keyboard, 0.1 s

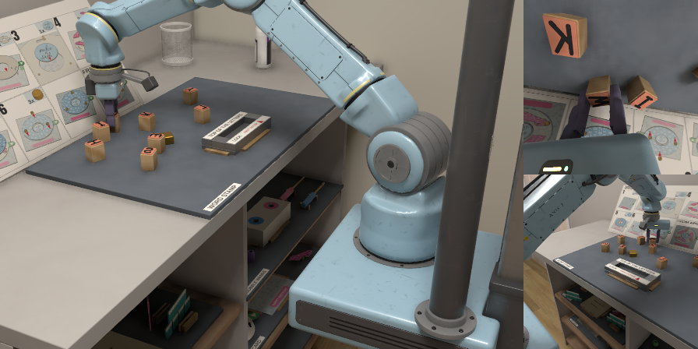R -312 533 1353, 0 100 0, 2 0 -100, 28. Camera 573, 0 44 90, 100 0 0

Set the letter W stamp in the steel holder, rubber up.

> r9 x28
